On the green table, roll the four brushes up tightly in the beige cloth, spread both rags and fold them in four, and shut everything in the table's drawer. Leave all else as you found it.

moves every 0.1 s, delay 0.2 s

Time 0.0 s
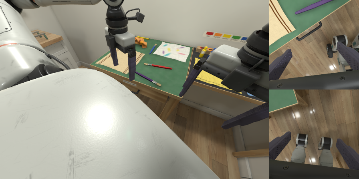C551 R553565285500600500561500421128e594515224 L485570338500600500562500421128e411504330 E552551

hold
R500498500 L500498500
R500493500e500493500 L500493500e500493500
R500487500e500486500 L500487500e500486500
R500481500e500481500 L500481500e500481500
R500477500e500479500 L500477500e500479499
R500475500e499478500 L500475500e500478499
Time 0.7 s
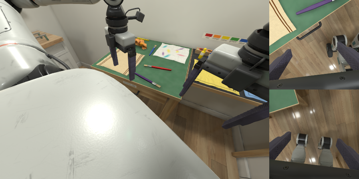C551 R553564285500600500561500421128e593515224 L485570337500600500562500421128e411503330 E552551

R500478500e500479500 L500478500e500480500
R500480500e500480500 L500481500e500480500
R500481500e500481500 L500481500e500480500
R500481500e500480500 L500480500e500480500
R500480500e500480500 L500480500e500480500
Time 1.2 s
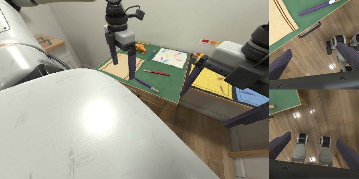C551 R553563285500600500561500421128e593514224 L485568337500600500562500421128e411503329 E552551

R500480500e500480500 L500481500e500481500
R500481500e500481500 L500481500e500481500
R500481500e500481500 L500481500e500481500
R500481500e500481500 L500481500e500481500
R500482500e500481500 L500482500e500481500
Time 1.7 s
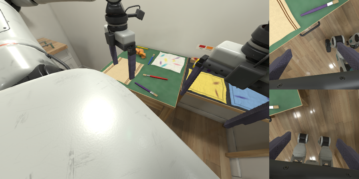C551 R553563285500600500561500421128e593514225 L485568338500600500562500421128e411503329 E552551

R500483500e500482500 L500483500e500482501
R500486500e501483500 L500486500e500483501
R500491500e501488500 L500491500e500487501
hold
hold
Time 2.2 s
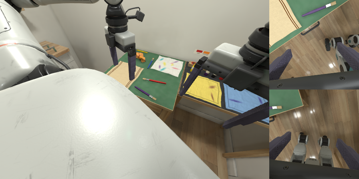C551 R553564285500600500561500421128e594515225 L485570338500600500562500421128e411503330 E552551

hold
hold
hold
B500500501
B500500505
B500500512
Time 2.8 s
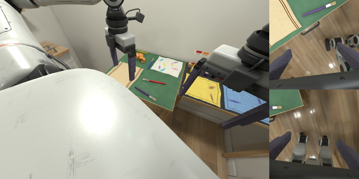C551 R553565285500600500561500421128e594515224 L485570338500600500562500421128e411504330 E552551

B500500520
B500500528
L499500500 B500500534
R499500501 B500500540
B500500547
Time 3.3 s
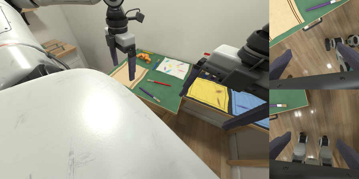C551 R553565285500600500561500421128e594515223 L485570338500600500562500421128e412503331 E552551

B500500553
L499500500 B500500558
B500500563
B500500567
B500500571
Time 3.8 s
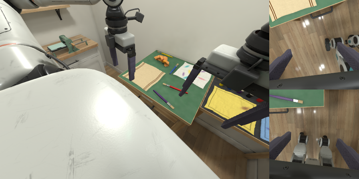C551 R552565285500600500561500421128e593515225 L485570338500600500562500421128e410504330 E552551

B500500575
B500500577
B500500579
B500500581
B500500582
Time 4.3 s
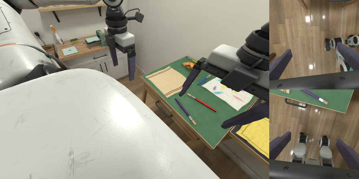C551 R552565285500600500561500421128e593515225 L485570338500600500562500421128e410504330 E552551

L499500500 B500500581
B500500581
B500500580
B500500578
B500500575
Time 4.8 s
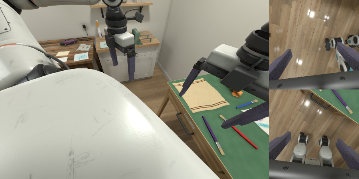C551 R552565285500600500561500421128e593515225 L485570338500600500562500421128e410504330 E552551

B500500572
B500500569
B500500565
B500500560
B500500554
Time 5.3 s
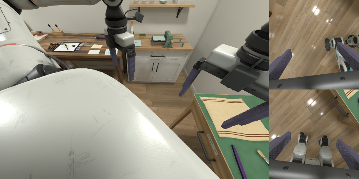C551 R552565285500600500561500421128e593515225 L485570338500600500562500421128e410504330 E552551

L501500500 B500500548
B500500542
B500500536
B500500530
B500500523
